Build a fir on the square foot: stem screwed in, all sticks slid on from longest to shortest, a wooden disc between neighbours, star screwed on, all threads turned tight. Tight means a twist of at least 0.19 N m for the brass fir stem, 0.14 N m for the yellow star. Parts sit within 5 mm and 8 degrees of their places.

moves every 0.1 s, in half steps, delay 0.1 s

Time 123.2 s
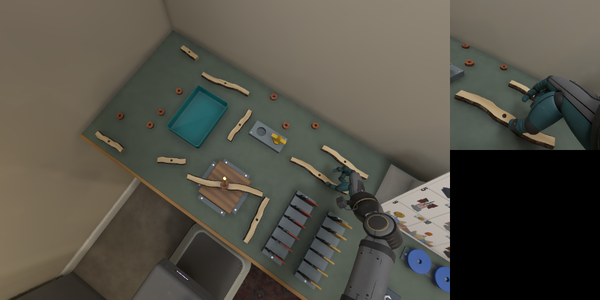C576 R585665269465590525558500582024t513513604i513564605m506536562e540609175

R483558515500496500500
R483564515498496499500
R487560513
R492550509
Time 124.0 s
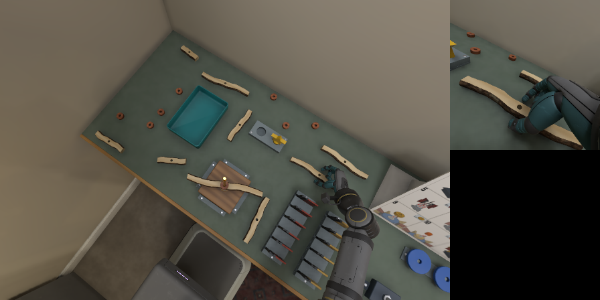C576 R581677272465591523556500583024t513513604i513564605m506536562e539615178

Rt500505500i500496500
hold
Rt500505500i500496500
R506504502t500505500i500497500
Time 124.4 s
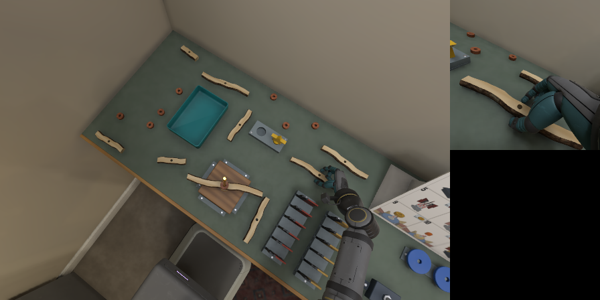C576 R581677271465591523556500583020t513516605i513561605m506536562e539615178

Ri500496501
Rt500505500
Rt499505500i500496500
Rt499505500i500494500
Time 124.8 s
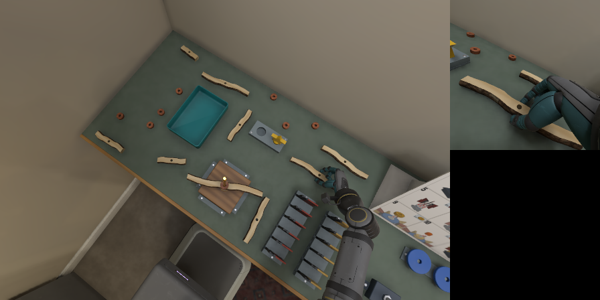C576 R581677271465591523556500583014t513521605i513558606m506536562e538615179

Rt499505500i500493500
Rt500503500i500499500
Rt500506498i501494498m500500499
Rt501513496i502488495m500500497
Rt501517494i502483494
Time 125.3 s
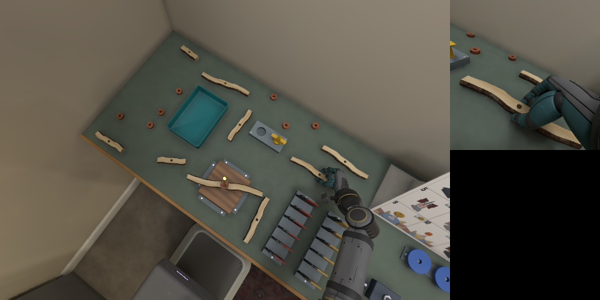C576 R581677271465591523556500583010t513523605i513555606m506536562e538615179

Rt500512497i501490497m500500497
Rt500507498i501495498m500500497
Ri501494498
Rm500500497
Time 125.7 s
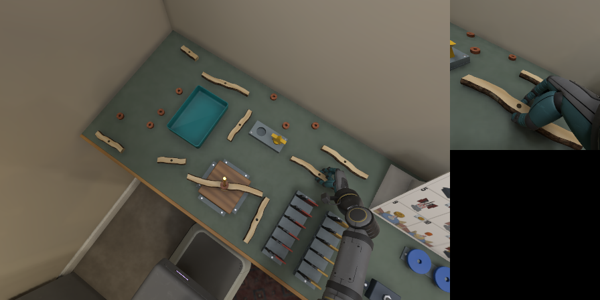C576 R581678271465591523556500583009t513524604i513554605m506537558e538615179

hold
hold
R504482500m500500498
R501458503e508470491
R489426517502496501500
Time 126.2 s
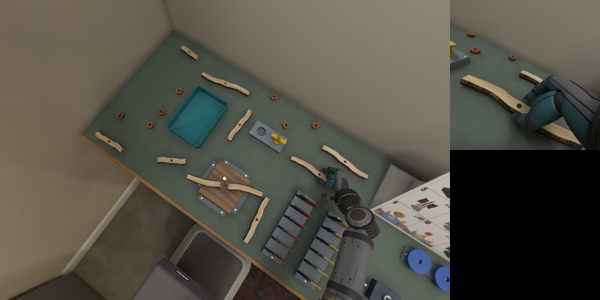C576 R581677272465591523556500583009t513524604i513554605m506537555e539615178

R472406532502494501500m500501499
R448402555500490500500
R427406569500488500500
R410408573500486500500
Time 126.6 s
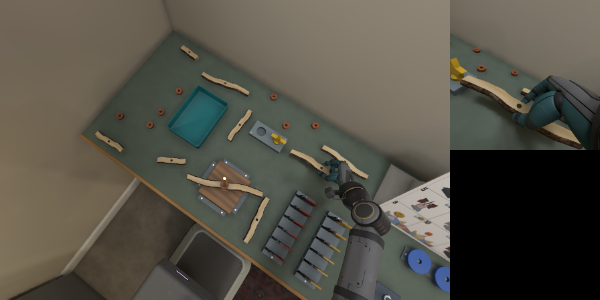C576 R576663277464591522553500585009t513524604i513554605m506537554e539608177

R401406565502486501500i501492498
R396400540502486501500t500509498i501491498m500500499
R393398512500486500500t501511497i502489497
R393396486500486500500t501512496i502488496e488404464
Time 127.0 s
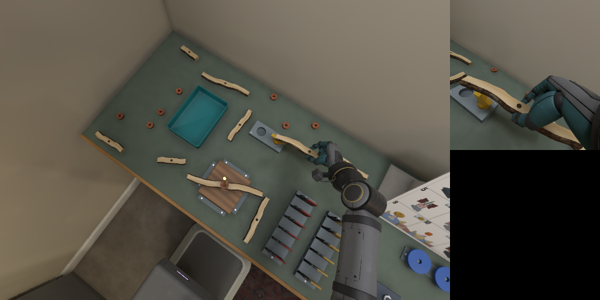C576 R560648286463591520547499588009t513524604i513554605m506537553e538597181

R394396465499486502500t501514496i502486495
R395398456499486502500t501515496i502485495
R397398450499486502500t501515495
R395398449499486502500
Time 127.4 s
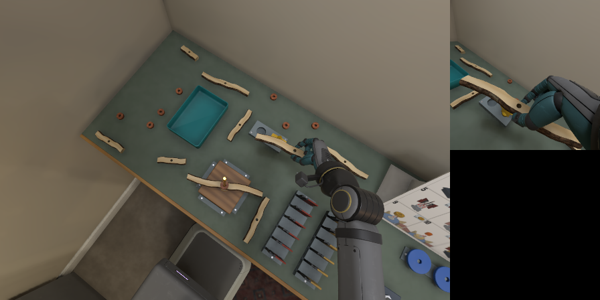C576 R544631282462591518540499591008t513525604i513553605m506537553e536583173

R395396449499486502500
R395396449499486502500
R397396450499486502500e456432462
R397398450499486502500e454438464
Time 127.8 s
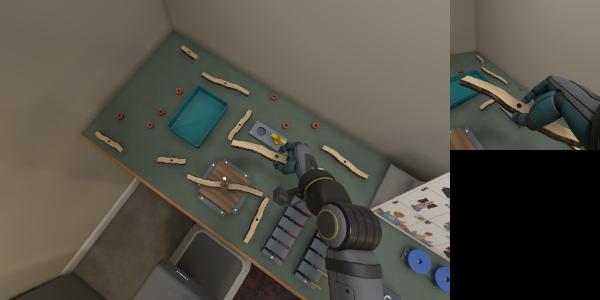C576 R527615274461591515534499594008t513525604i513553605m506537553e531571163

R398398451499488502500e454446468
R404406453500488500500
R413418458500488500500
R437452469
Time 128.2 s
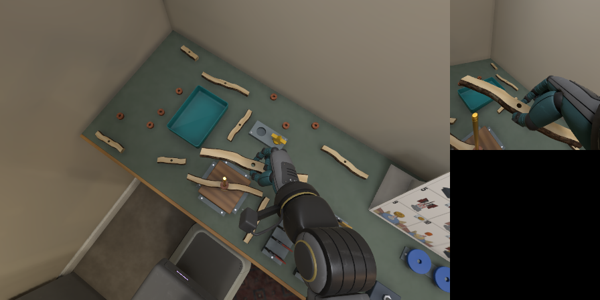C576 R511600267460591512528499596008t513525604i513553605m506537553e525563156

R461484480
R482504488
Rt501509498i502489497
Rt500505499i501493498
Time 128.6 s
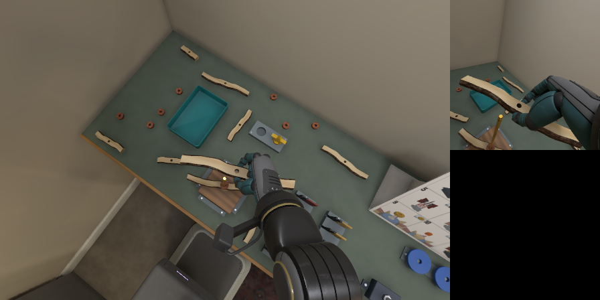C576 R504596264460591511526499597008t513525604i513553605m506537553e522560152

hold
hold
Rt501507498i501494498
hold
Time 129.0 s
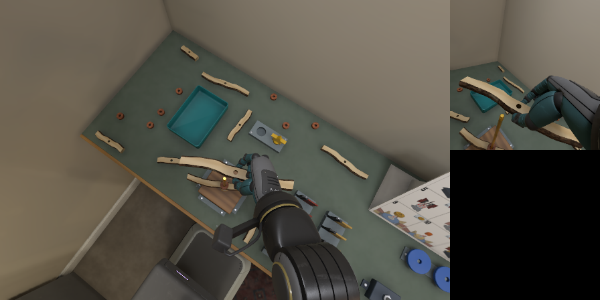C576 R504596264459591511525499597009t513524604i513553605m506537553e522561152

hold
hold
R496502495
R487502491
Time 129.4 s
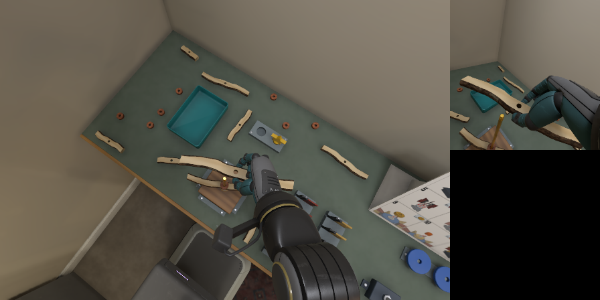C576 R504596264459591511525499597009t513524604i513554605m506537553e522561152

R477504488
R475508487
R479512489
R487514491
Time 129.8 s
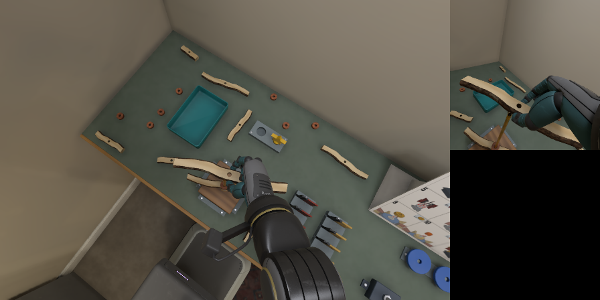C576 R500597262459591511525499597009t513524604i513554605m506537553e521560151

R494516494
R499514497
R504514498
R504514498
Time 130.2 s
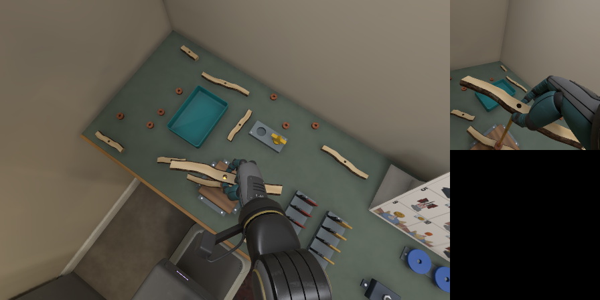C576 R499599262459591511525499597009t513524604i513554605m506537553e521559150

hold
hold
Rt500507498i501491498
Rt501509498i502489497
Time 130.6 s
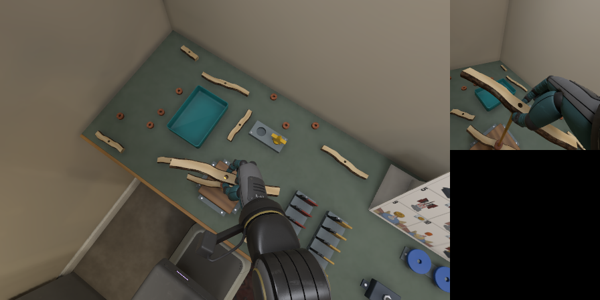C576 R499599262459591511525499597009t513525604i513554605m506537553e521559150

Rt501510498i502488497
Rt501512497i502487496
R503504499t500506499i501494499
R503508499
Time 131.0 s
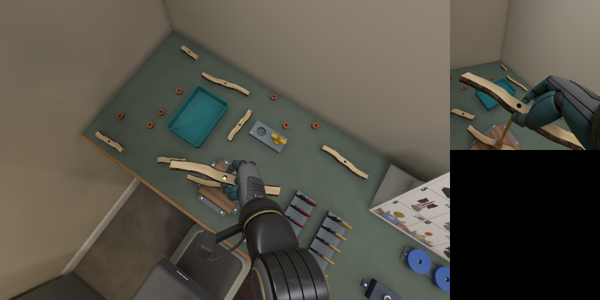C576 R499600262459591511525499597009t513524604i513553605m506537553e521559150

R503514499
R503518499i501494498
R503520499
hold
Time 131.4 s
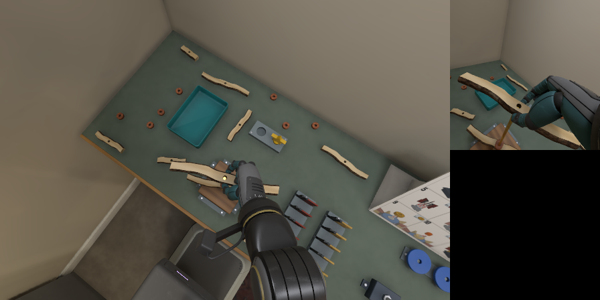C576 R499602262459591511525499597009t513523605i513553605m506537553e521560150

hold
R504508498t501508498
Rt501510497i501492498
Rt501512496i501491497
Rt501513496i502489496
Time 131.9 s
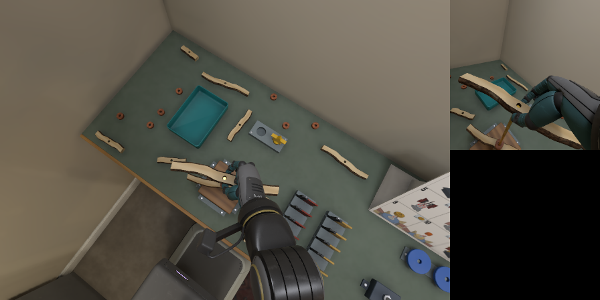C576 R499602262459591511525499597009t514524604i513553605m506537553e521560150

Rt501515496i502486496
R504504500t501515495i502486495
R506504502
R506504502
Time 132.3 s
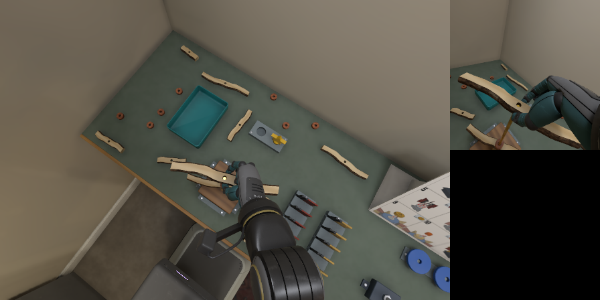C576 R499603262459591511525499597008t514524604i513552605m506537553e521560150

hold
hold
R504506498
hold
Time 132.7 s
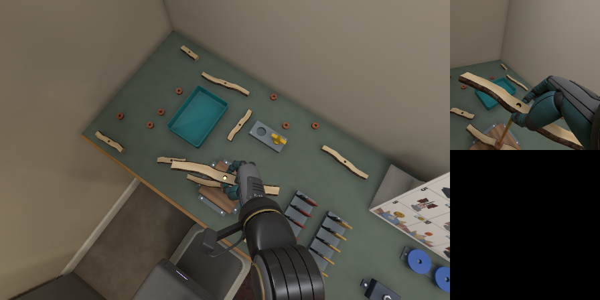C576 R499603262459591511525499597008t514524604i513552605m506537553e521560150

hold
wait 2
R501504498
R499502497
hold
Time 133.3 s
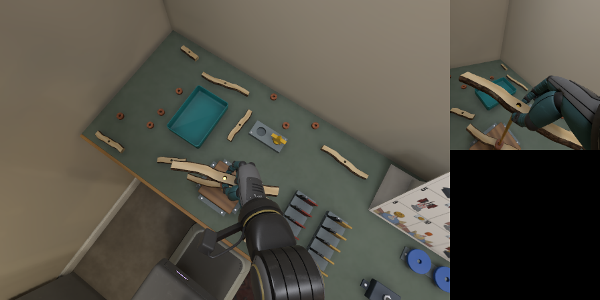C576 R499603262459591511525499597008t514524604i513552605m506537553e521560150

R499504497
Rt500511498i501491498
Rt500506499i501495499
R503504499
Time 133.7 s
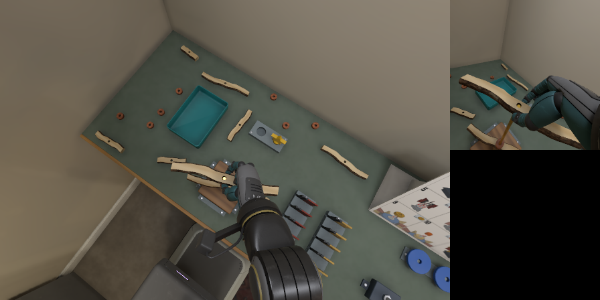C576 R499603262459591511525499597008t513524604i513553605m506537553e521560150

hold
hold
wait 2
R504522498
R506542499
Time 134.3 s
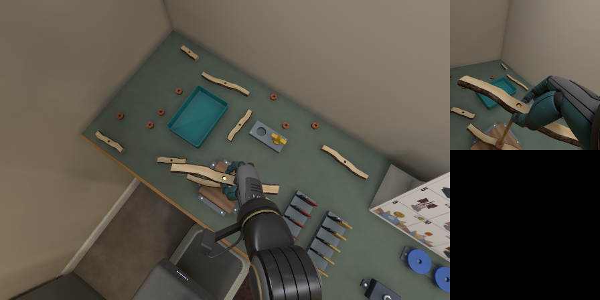C576 R499603262459591511525499597009t513524604i513553605m506537553e521559150

R504574500
R503596499
R503618499
R503632499
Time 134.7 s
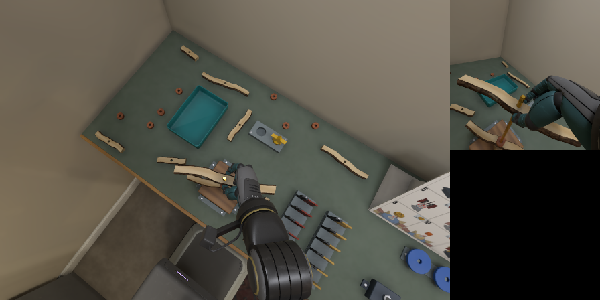C576 R499612262459591511525500597009t513524604i513553605m506537553e522560151

R503640499t502508498
R504640498t503510498i501493498
R504632498t503512496i501491497
R504620498t502514496i501490497
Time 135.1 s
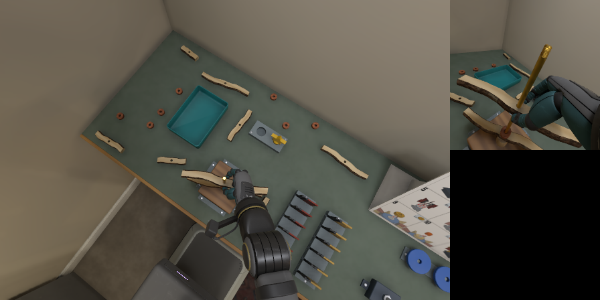C576 R499632262459591511525500597009t513523604i513552605m506537553e524561157

R504600498t502516495i501489496
R504578498t502517495i502487496
R504556498
R504538498t502513497i502491497
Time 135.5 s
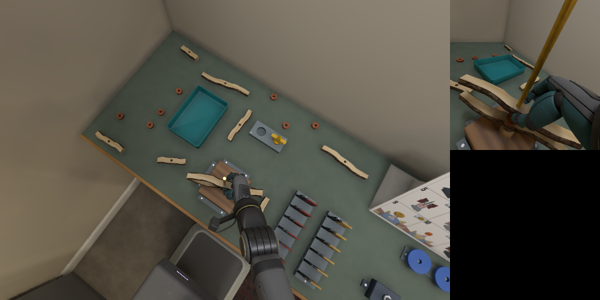C576 R499649262459591511525499597009t513524604i513552605m506537553e525563165

Rt501504499i501497499
Rt500499500i500501500
Rt500499500
Rt500498500i499502500
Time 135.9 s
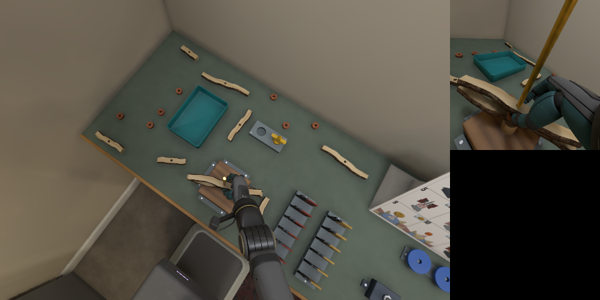C576 R499653262459591511525499597010t513523604i513553605m506537553e524563168

Rt500498500i500502500
Rt500494500i500507500m500500501
Rt500492500i500509500m500499505
Rt500494500i500508500m500498506
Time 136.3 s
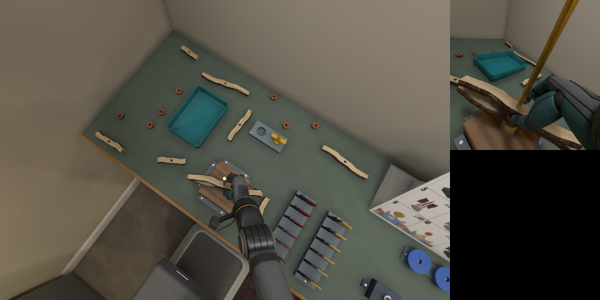C576 R499653262459591511525499597014t513520604i513556605m506537553e524563168

Ri500505500m500499506
Rm499500505
hold
Ri500501500
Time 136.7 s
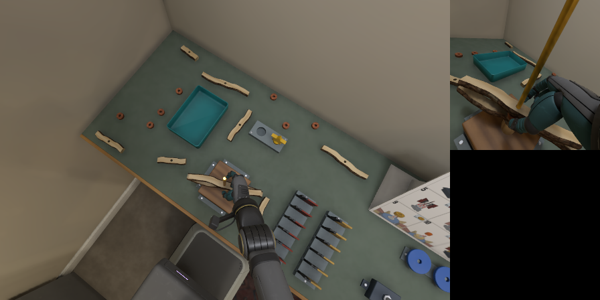C576 R499653262459591511525499597023t512514604i513564605m506536560e524563168

Rm500501501
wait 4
R503502495
hold
hold
hold
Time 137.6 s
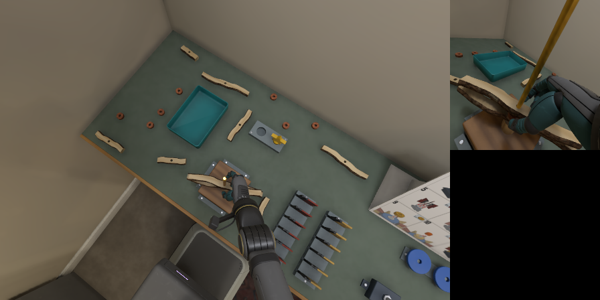C576 R499653262459591511525499597025t512514604i513565605m505537562e524563168

hold
R515486495
R529472492
R559456486e528522454
R587450483499502502500e537538438
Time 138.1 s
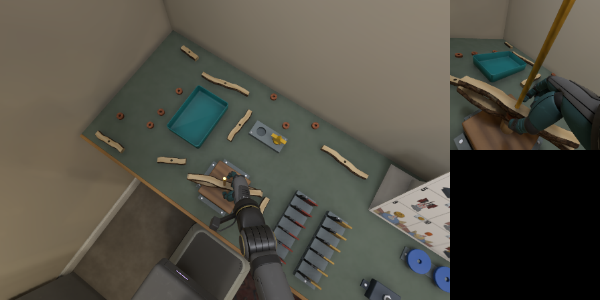C576 R500652261460591511525499597025t512514604i513565605m505537562e525564166

R616450494499510502500
R633454512500518500500
R636464536500530500500
R635472556500538500500
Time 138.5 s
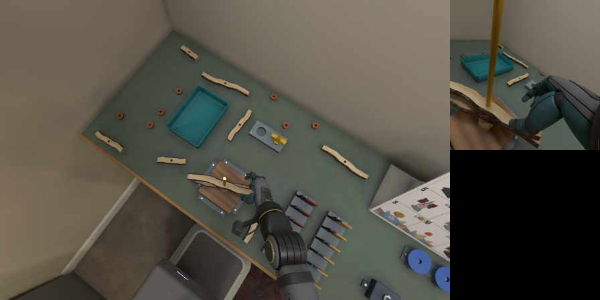C576 R514644260460591512529500596025t512514604i513565605m505537562e531571155

R635478568500544500500
R635480575500546500500
R634480577501548498500e483492593
R631482577501548498500
